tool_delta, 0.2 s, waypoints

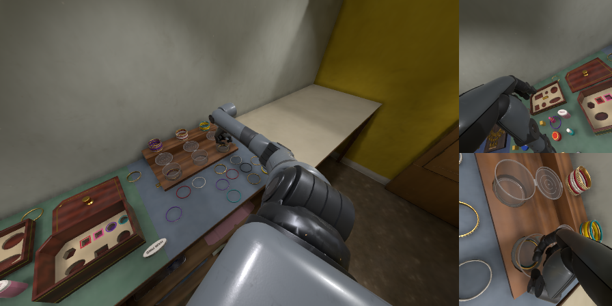R -16 575 703, 45 89 7, -86 41 32, 4, tips 17 31 107, 25 61 109, 6 44 75, -13 40 67. L -554 247 -18, 0 100 0, 81 0 -59, 96, tips 17 13 122, 29 -106 123, 6 -107 125, -18 -107 121. Base. Head -54 43. Camera 630, 0 68 73, 100 0 0

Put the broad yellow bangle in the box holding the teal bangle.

R502472488500500500501t500500500i500499500m500501500r500500500 L500500500 B500500499
